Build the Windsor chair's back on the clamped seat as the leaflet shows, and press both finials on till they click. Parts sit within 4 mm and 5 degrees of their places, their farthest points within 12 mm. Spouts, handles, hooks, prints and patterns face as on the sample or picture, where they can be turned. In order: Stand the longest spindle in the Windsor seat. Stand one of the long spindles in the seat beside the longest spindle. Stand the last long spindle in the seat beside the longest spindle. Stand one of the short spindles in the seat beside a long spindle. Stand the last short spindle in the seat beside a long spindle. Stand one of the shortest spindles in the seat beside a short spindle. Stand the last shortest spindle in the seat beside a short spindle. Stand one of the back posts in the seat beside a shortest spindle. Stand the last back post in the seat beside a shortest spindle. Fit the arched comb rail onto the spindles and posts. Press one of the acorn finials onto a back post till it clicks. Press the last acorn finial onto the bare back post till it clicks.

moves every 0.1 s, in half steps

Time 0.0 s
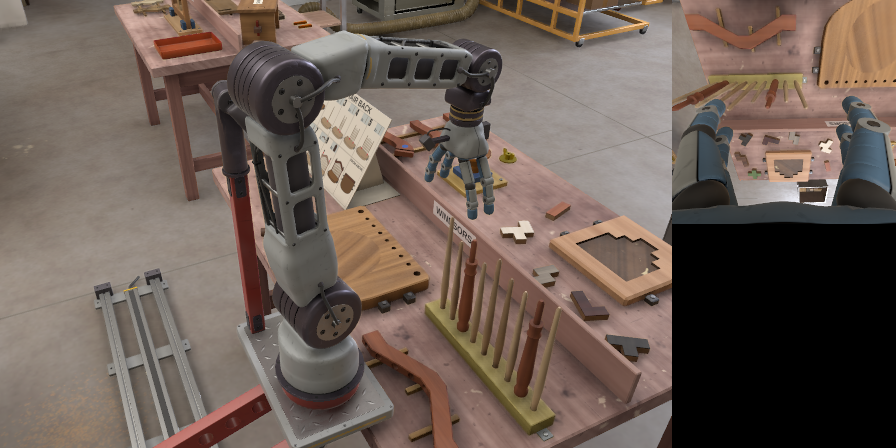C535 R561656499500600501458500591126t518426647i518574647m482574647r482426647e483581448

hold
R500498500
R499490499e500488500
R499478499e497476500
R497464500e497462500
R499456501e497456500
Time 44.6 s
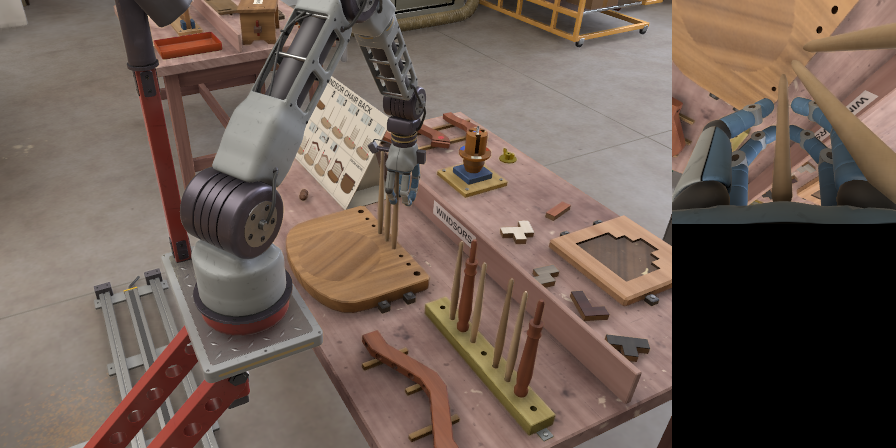C535 R543701566503600499543499590018t518482646i518516646m482509646r482488646e507565518

Rt500497501i500504501
hold
R500490500t500502500
R500470500r500499500
R500444500t500501500
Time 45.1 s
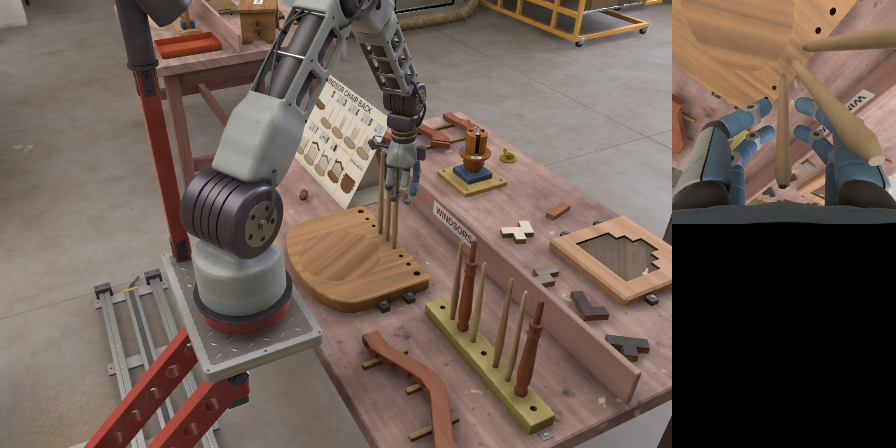C535 R543697566503600499543499590024t518480646i518520647m482520646r482480647e506564517

R500418500
R501398499
R504386496
R513398476500496500500
R527422442500492500500
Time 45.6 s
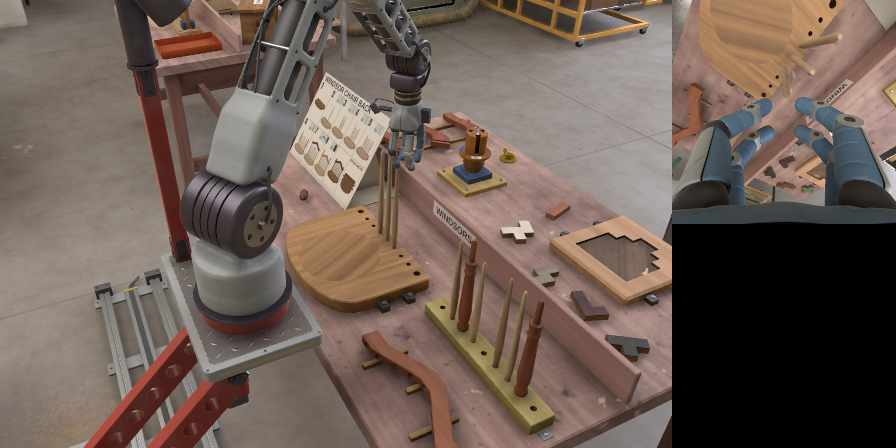C535 R544672563504600500541499591024t518480647i518520647m482520646r482480647e499552506

R539456412500488500500
R546482397500486500500
R548496392500486500500
R549500391499486501500
R549500391497486500500
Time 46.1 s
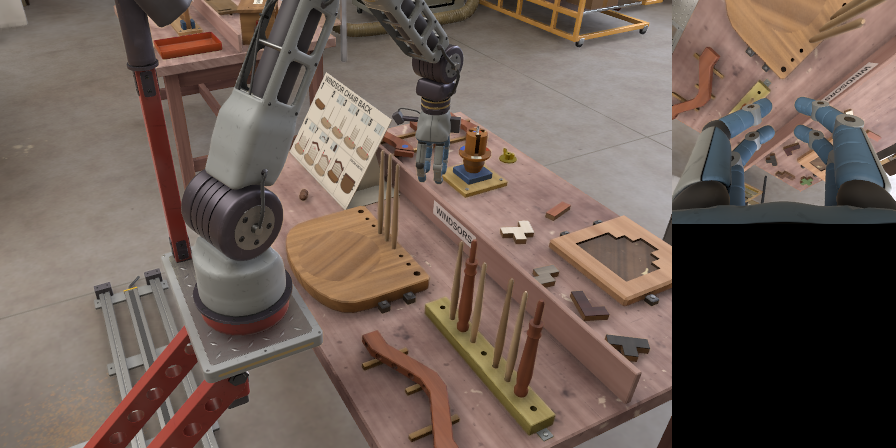C535 R557669537503600501530499595024t518480647i518520647m482520646r482480647e500545490

R551500392499486499500
R549500391499486499500
R548502390500486500500
R549500391500486500500
R549500391499486499500
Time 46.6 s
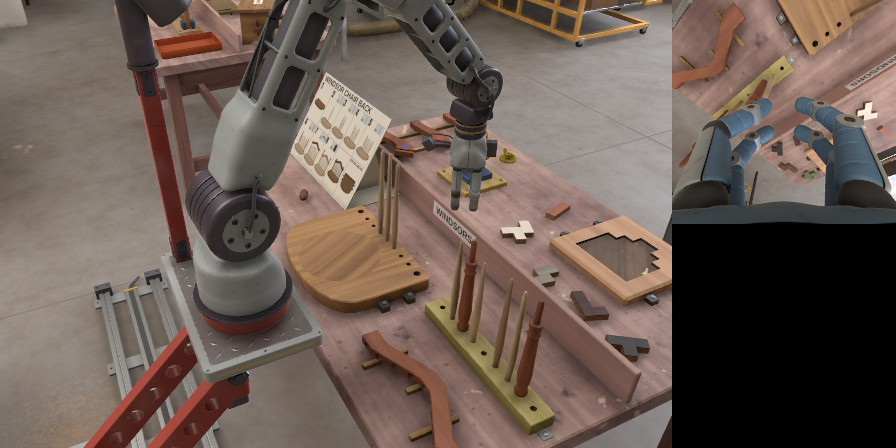C535 R569668509504600501518498598024t518480647i518520647m482520646r482480647e505543478

R549500391497486500500
R549500391497486500500
R551500390497486500500
R549502391499486499500
R548502395500486500500
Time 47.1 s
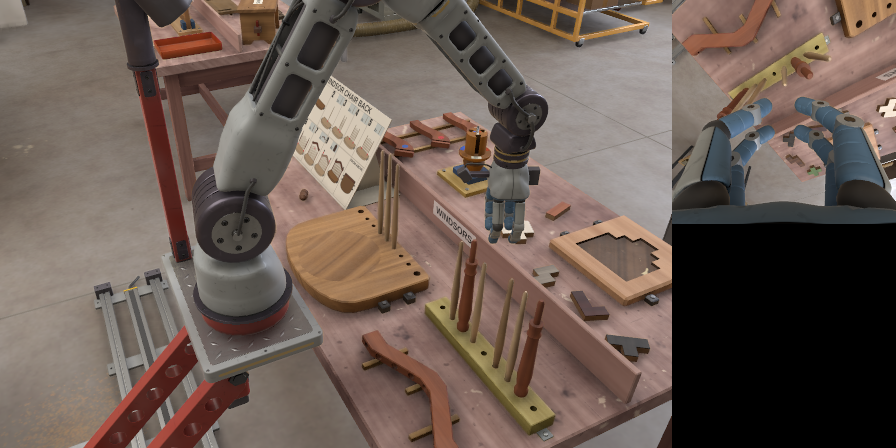C535 R582669481504600501506499600024t518480647i518520647m482520646r482480647e510543466

R545504401500488500500
R537516421499490499500
R521534450499494499500
R510546479
R504548493
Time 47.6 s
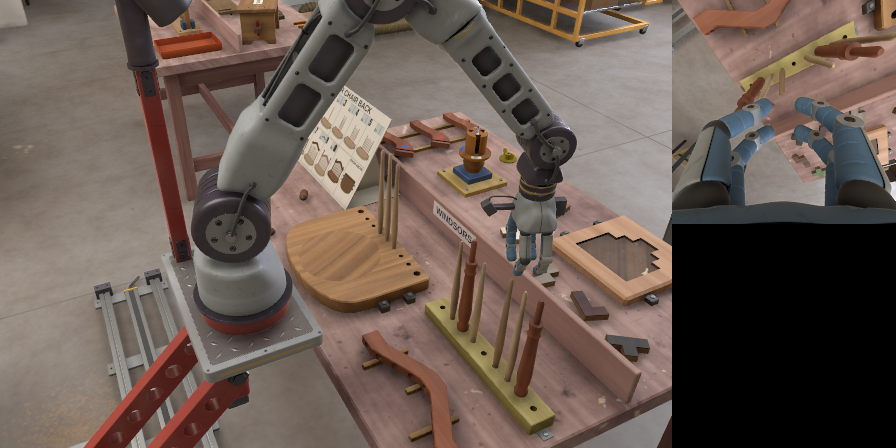C535 R589676467504600501499499600024t518480647i518520647m482520646r482480647e518547460

R501536499
hold
R499504501
hold
hold
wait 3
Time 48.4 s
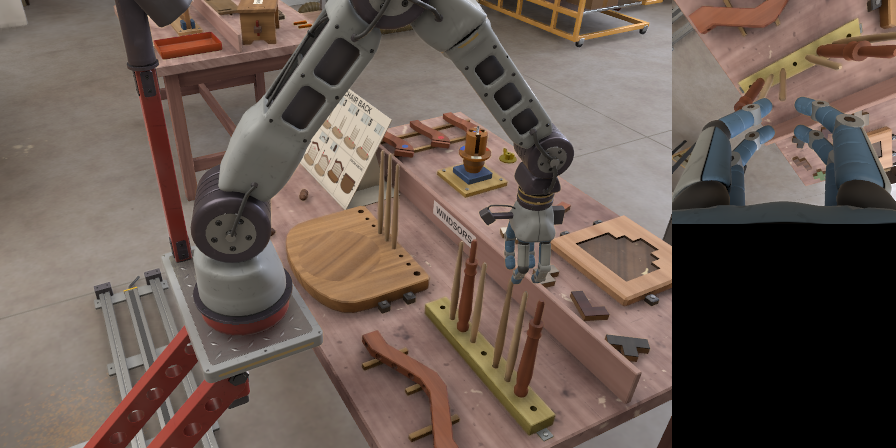C535 R589679467504600501500499600024t518480647i518520647m482520646r482480647e521549460

R500516497
R500536497499502501500
R500560497
R500570500
R500580500
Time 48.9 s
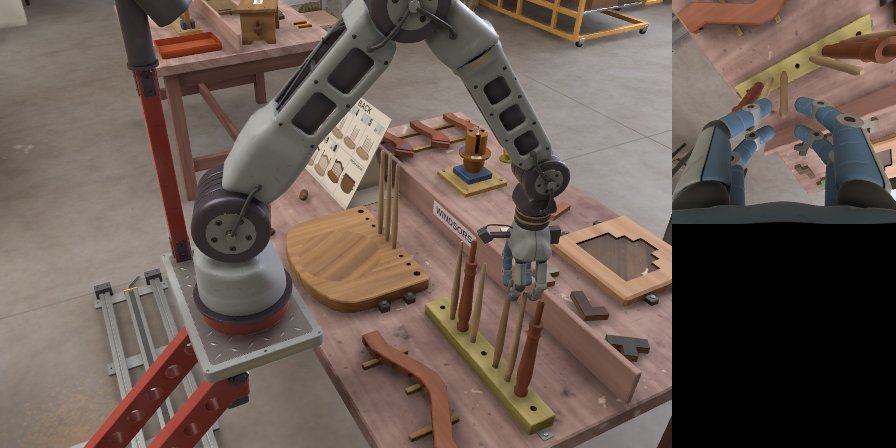C535 R589691467503600500501500600024t518480647i518520647m482520646r482480647e527554460

R499578501
R500570500
R499558499t500502500i500497500m500499500r500502500
R500542500t500505500i500494500m500496500r500505500
R500526500
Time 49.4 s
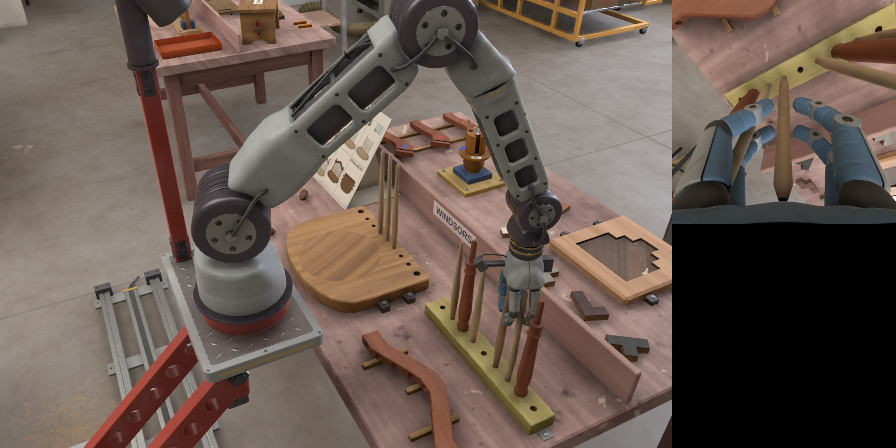C535 R589706467503600500501500600020t518481647i518518647m482519646r482481647e537563461

R500512500t500505500i500494499m500496500r500505500
Rt500505500i500494499m500496500r500505500
Rt500505500i500494500m500496500r500505500
Rt500503500i500499500m500496500r500505500
Rt501500500m500496500r500505500
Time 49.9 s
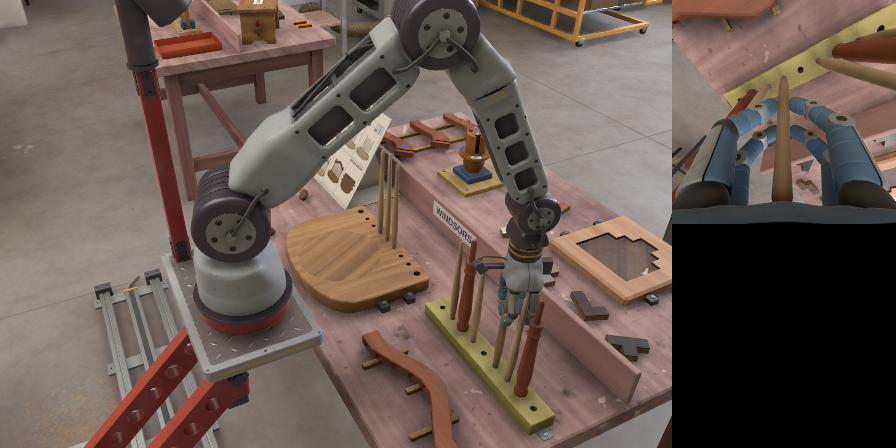C535 R589707467503600500501500600010t518487647i518513647m482512646r482489647e538564461

Ri500500499m500496500r500505500
Rm500496500r500505500
Rt500500499m500495500r500505500
Rm500495500
Rt500502500m500497500r500501500
Rt500508497i500490496m500492496r500509495
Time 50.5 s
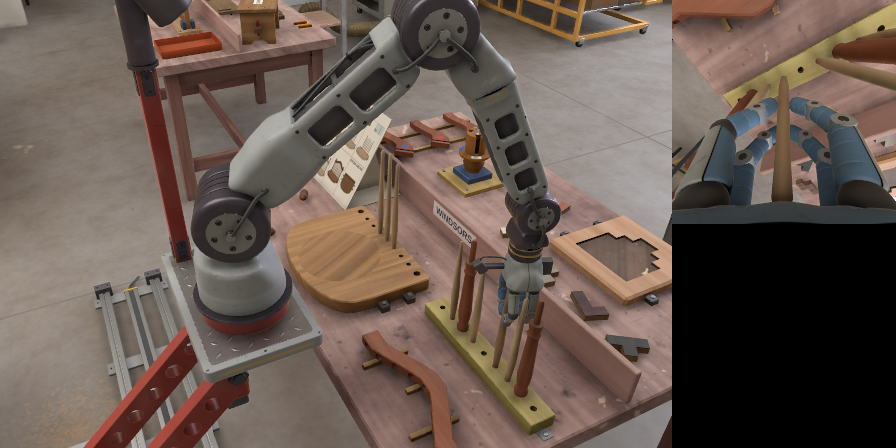C535 R589707467503600500501500600011t519486647i518514647m482508647r482494647e538564461

Rt500514495i500482492m500484491r500518490
Rt500517492i500476488m500478487r500523486
Ri500477489m500479488
Ri500477489
Rr500522488
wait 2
R500478500
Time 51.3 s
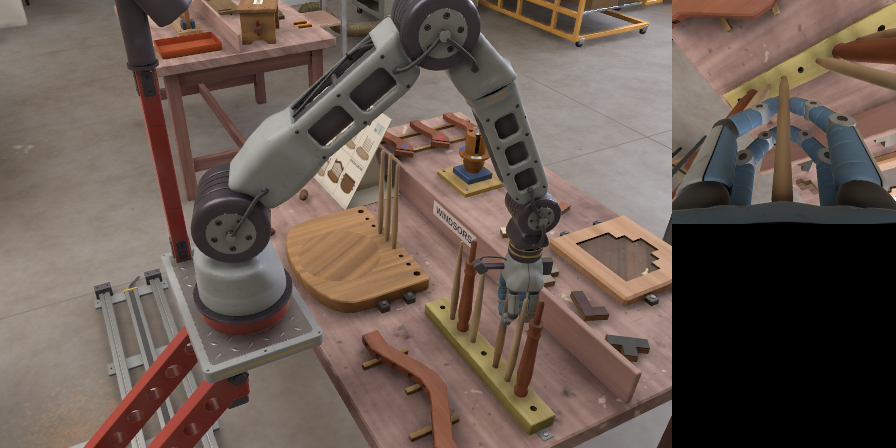C535 R589707467503600500501500600007t519489646i518512646m482506646r482496646e538564461

R500452500
R500420500500500497500
R500400500
R499384501500500500500
R494384506
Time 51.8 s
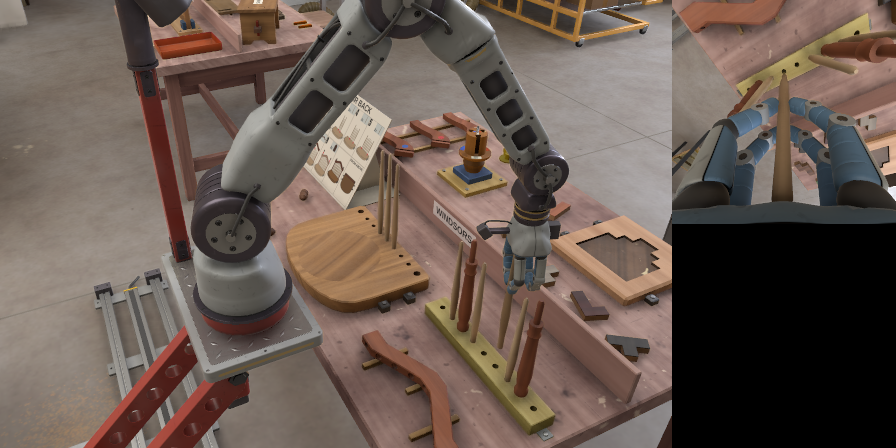C535 R589687467505600500501500600007t519489646i518512646m482506646r482496646e525552460

R466408523500504500500
R436438544500508500500
R417470567500512503500
R415490579500514503500
R424500593500514500500
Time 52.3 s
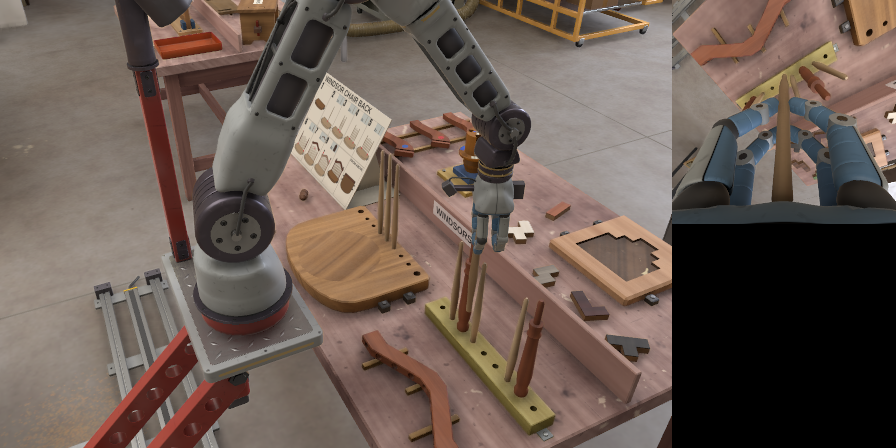C535 R571673481504600499509500600007t519489646i518512646m482506646r482496646e508542464

R435500602500514500500
R448500609501516501500
R456500612501516501500
R462500615501516501500
R466500619501514501500
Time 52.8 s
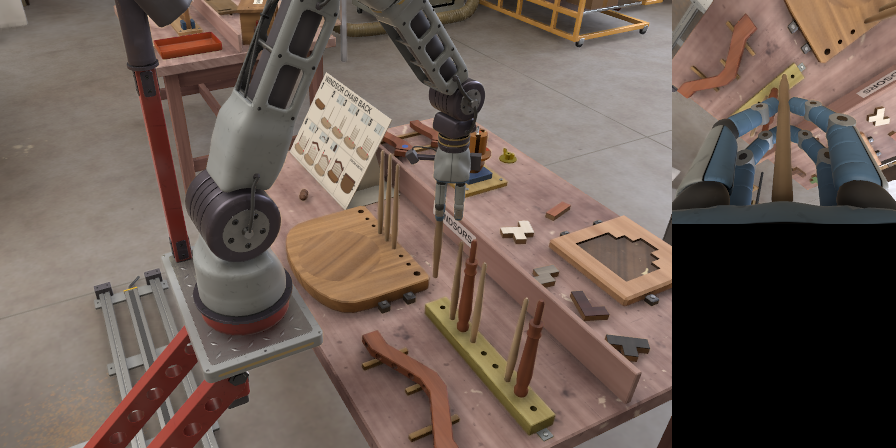C535 R559673509504600499523500597007t519489646i518512646m482506646r482496646e501541476

R469500619501514501500
R472500619500516500500
R473500617501516499500
R473500617503514500500
R473500617503514500500
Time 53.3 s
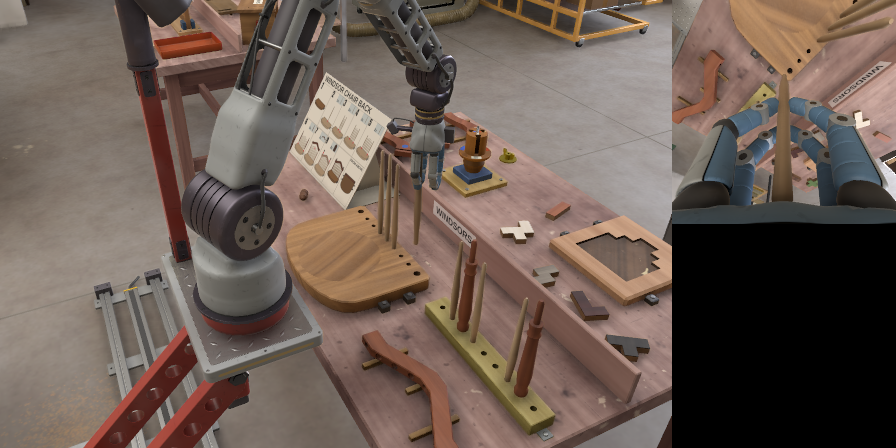C535 R552673539504600499535500594007t519489646i518512646m482506646r482496646e500545490

R473504615501514501500
R478522596501512501500
R483540571501510501500
R490562538
R496570516
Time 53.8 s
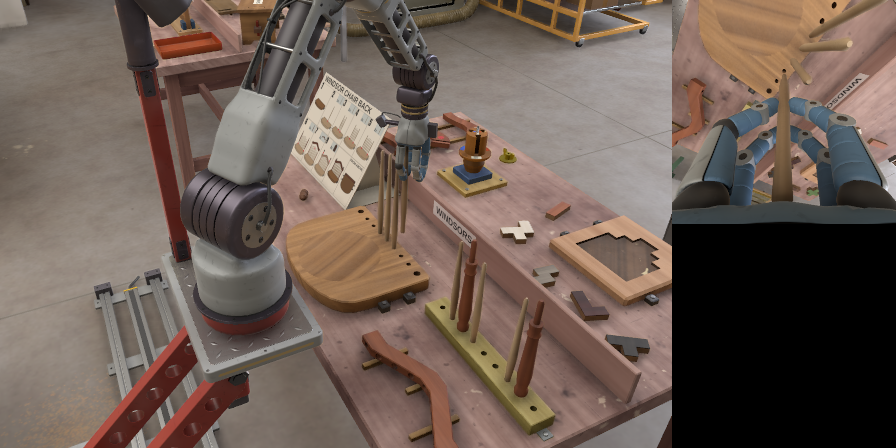C535 R547682558503600499543500590007t519489646i518512646m482506646r482496646e502553505

R500568500
R501554499
R501530499
R500510500
hold
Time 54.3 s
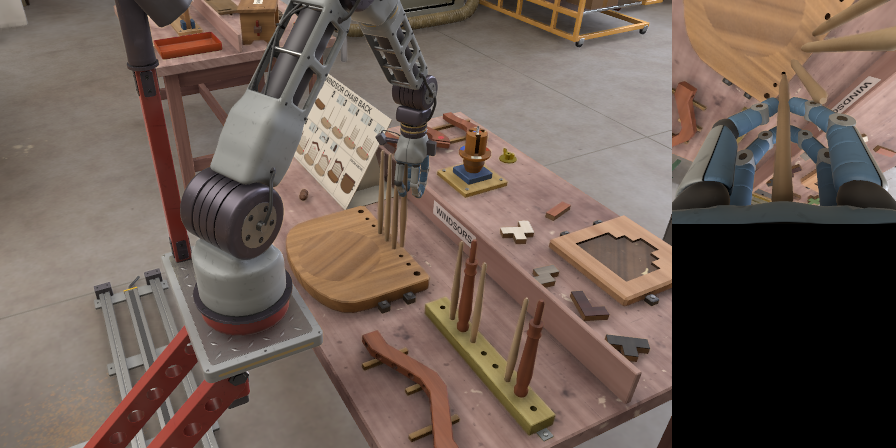C535 R547691558503600499543500590007t519489646i518512646m482506646r482496646e506558509

R500500500
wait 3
R499516499
R500532497
R500536497
R500526497
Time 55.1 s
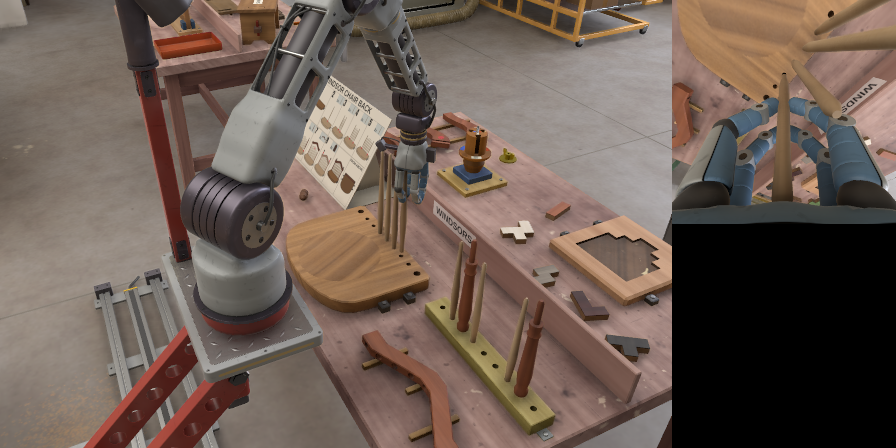C535 R547696557503600499543500590007t519489646i518512646m482506646r482496646e508560511

R500522500
R500520500
R500512500
hold
R500504500
hold
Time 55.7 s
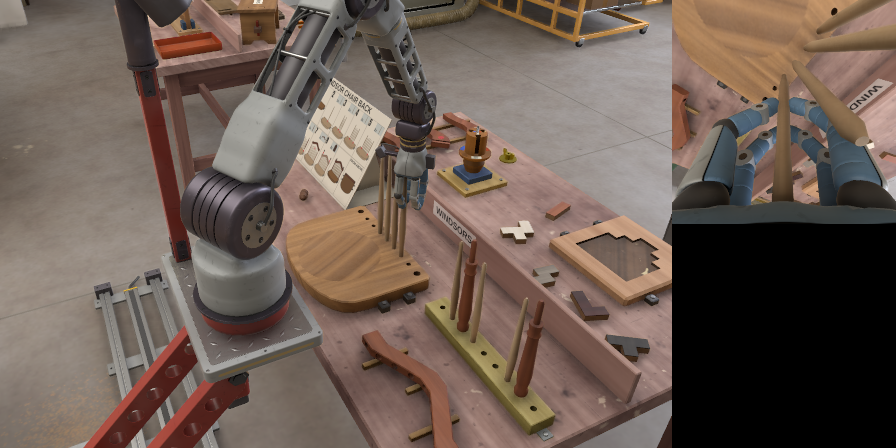C535 R547700557503600499543500590007t519489646i518512646m482506646r482496646e509562513

hold
R499510499
R499520499497500500500
R499528499496500501500
R499532499
R500536497
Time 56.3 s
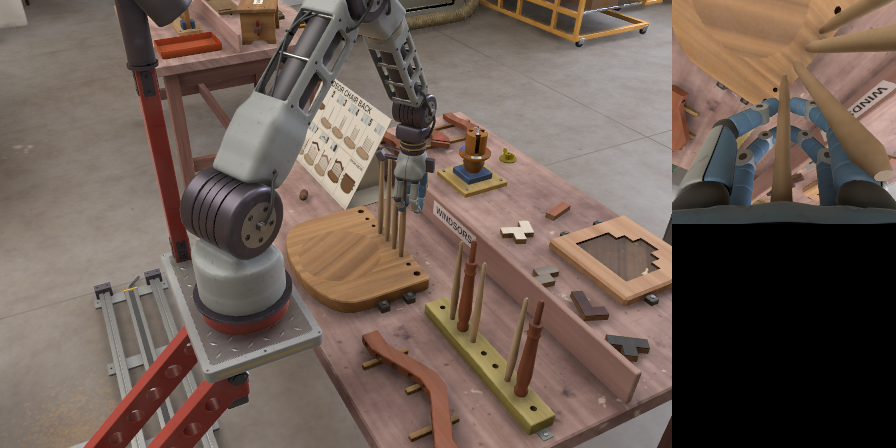C535 R547702557502600498543501590007t519489646i518512646m482506646r482496646e510564514

R500540497
R499540496
R497536497497500500500
R496528496
hold
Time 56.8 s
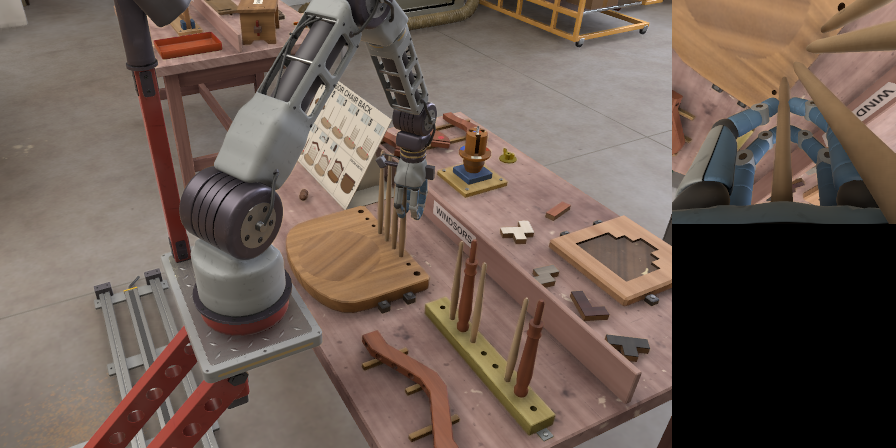C535 R547707557501600499543501590007t519489646i518512646m482506646r482496646e512567516

R497528494497500500500
hold
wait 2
R497520497t500508497i500488496m500489495r500512495
R499512499499500499500t500501500i500499500m500499500r500501500
R499506499t500499500i500501500m500501500r500499500
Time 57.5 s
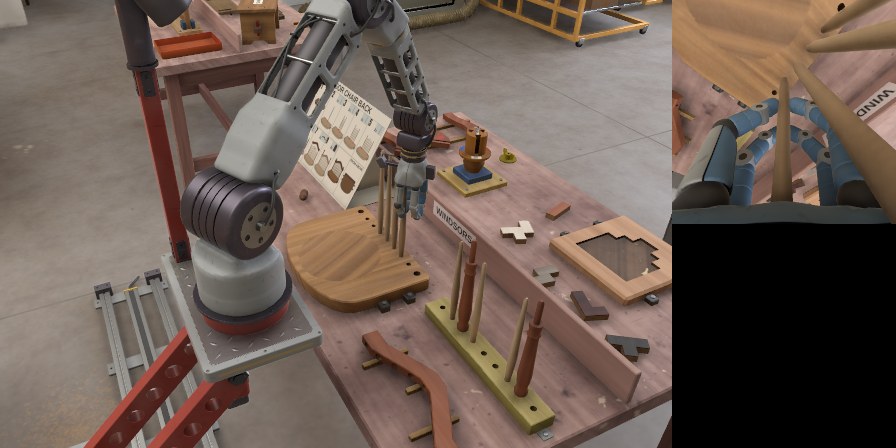C535 R547707557501600499543501590008t519488646i518513646m482507646r482495647e512567516

R500498500500500497500
R500496500t500499499m500500499r500500499
R500496500i500500499m500501499r500499499
Rt500495500i500504500m500505500r500496500
Rt500491500i500509500m500511500r500489500
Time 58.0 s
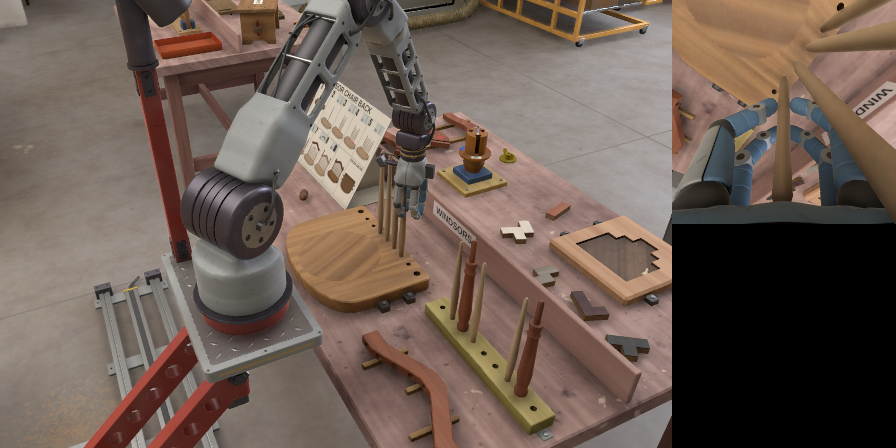C535 R547706557502600499543500590013t519486646i518515646m482509646r482493646e511566516

Rt500492501m500510501r500487501
Rt500497500i500504500r500490500
Rt500501500
R501490501i500498500m500502500
R500472500r500499500
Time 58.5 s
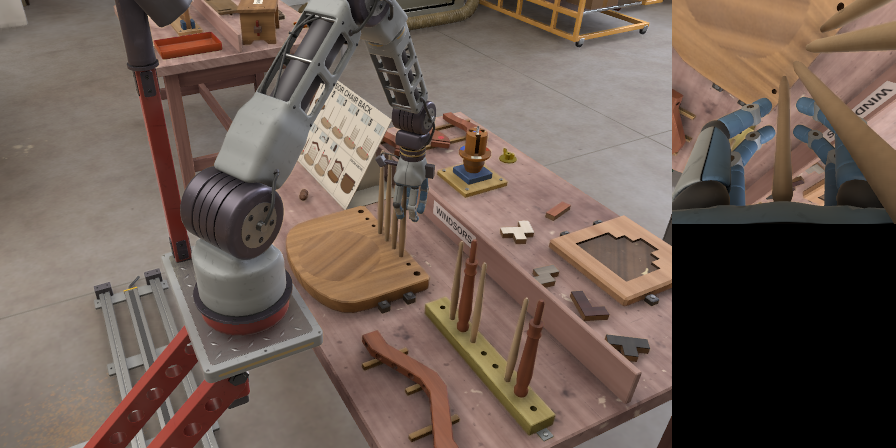C535 R547705557502600499543500590026t519480646i518521646m482519647r482481646e511566515

R500446500
R500424500
R500404500
R500392500
R506392489500494500500
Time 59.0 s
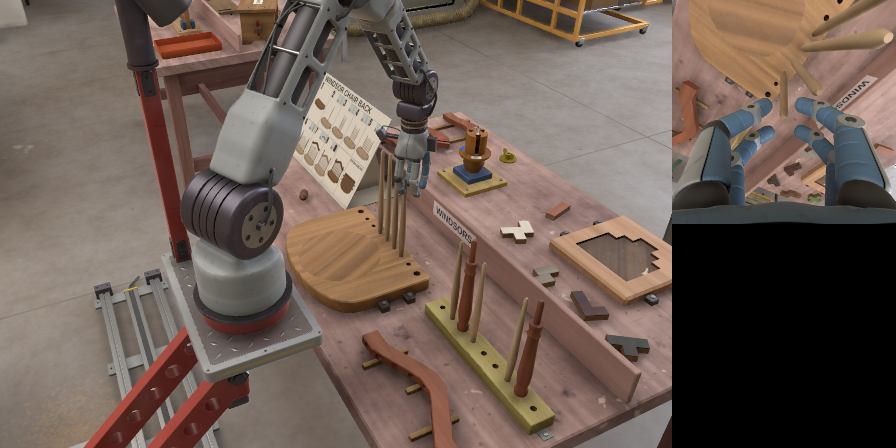C535 R547685557502600499543500590024t519480646i518520646m482520646r482481646e504555507

R514404472500484500500
R523432449500474500500
R528466435500466500500
R531492426499462501500
R532500425499462501500
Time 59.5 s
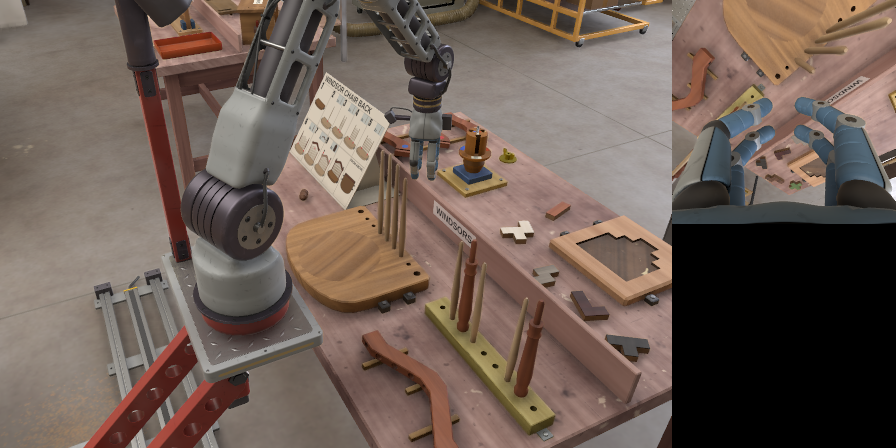C535 R553671545503600500521499598024t519480646i518520646m482520646r482481646e501546494

R534500424499460499500
R534500424500460497500
R532502425500460500500
R534500426500460500500
R534500424500460500500
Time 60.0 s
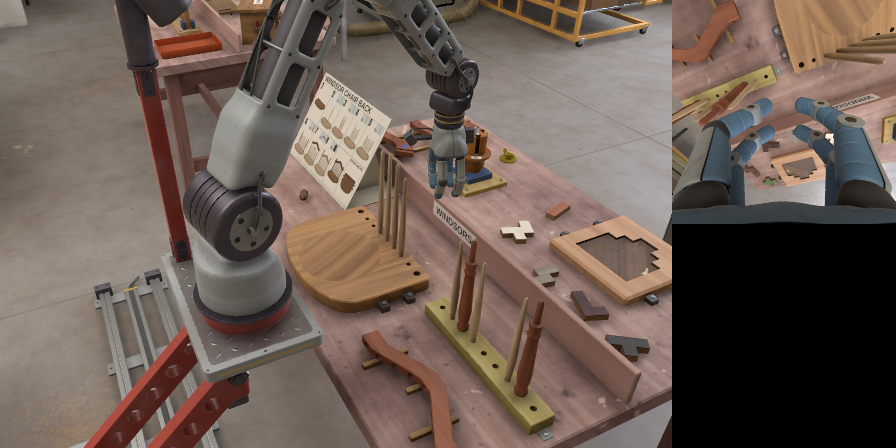C535 R561671526503600501486499599024t519480646i518520646m482520646r482481646e503544484

R534500424499460499500
R534502424500460500500
R532500425500460500500
R534500424500460500500
R532500425499460499500
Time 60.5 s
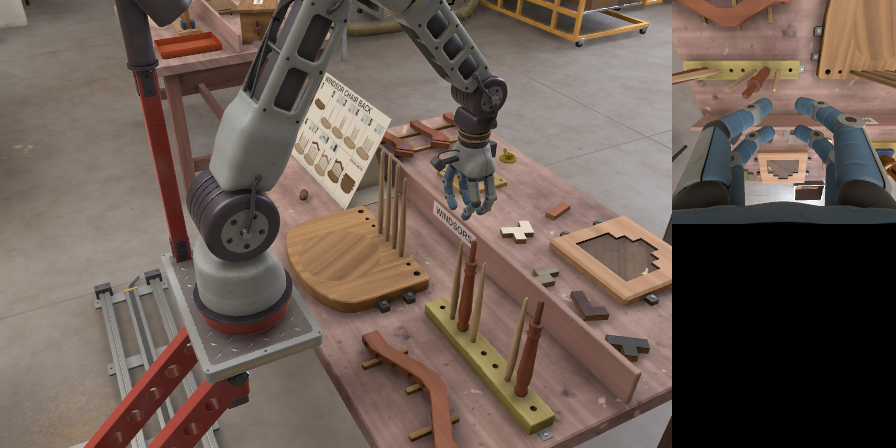C535 R570671506503600503453499588024t519480646i518520646m482520646r482481646e507543475

R534500424499460499500
R532500425499460499500
R535500425500460500500
R534500426500460500500
R532500425500460500500
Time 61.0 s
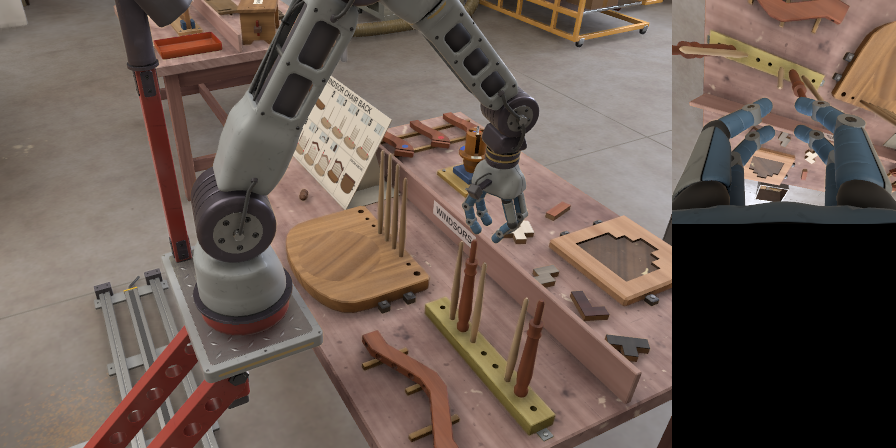C535 R578671489502600503428499569024t519480646i518520646m482520646r482481646e511544467

R531502424499460499500
R534502424499460499500
R534500424500460500500
R531504429500462500500
R527510439500468500500
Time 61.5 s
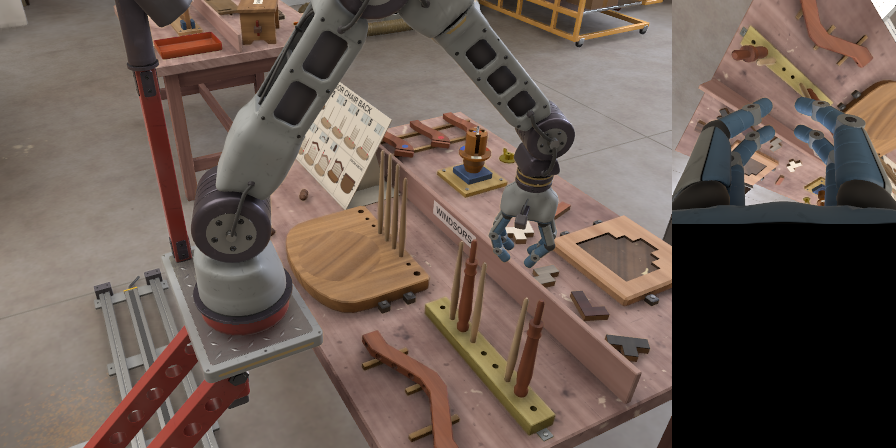C535 R586671470501600504409500540024t519480646i518520646m482520646r482481646e516546459

R518522456499476499500
R513530476499488499500
R503530492
R501518499500498500500
hold
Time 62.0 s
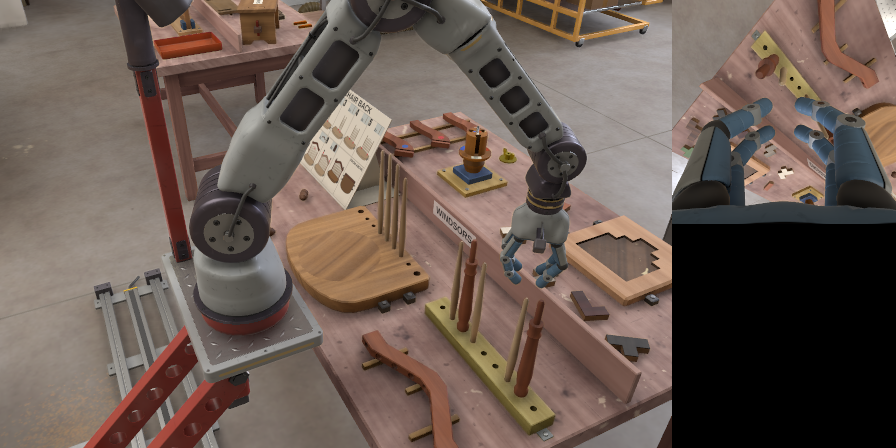C535 R590677462501600504404500527024t519480646i518520646m482520646r482481646e521549456

hold
hold
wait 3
R500486500500506500500
R500474497500514500500
R501476493501524501500
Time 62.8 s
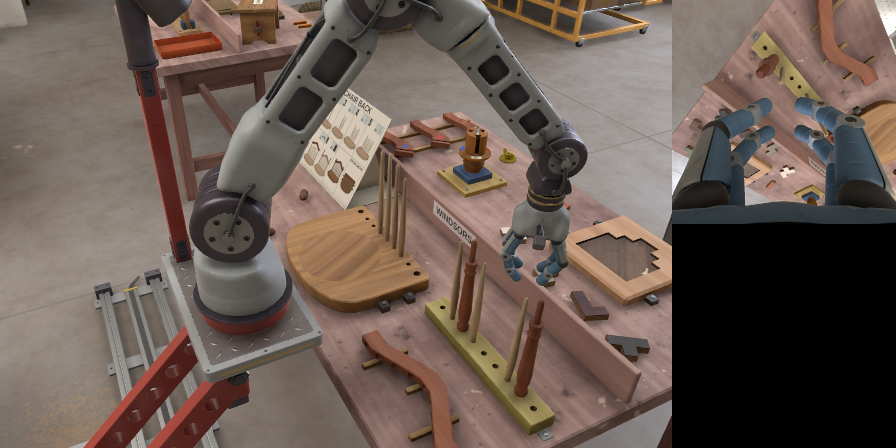C535 R590674462502600504405500530024t519480646i518520646m482520646r482481646e520548456

R503490492500532503500
R504500490500538503500
R501500490501542501500
R503500489501542501500
R503500489501542501500
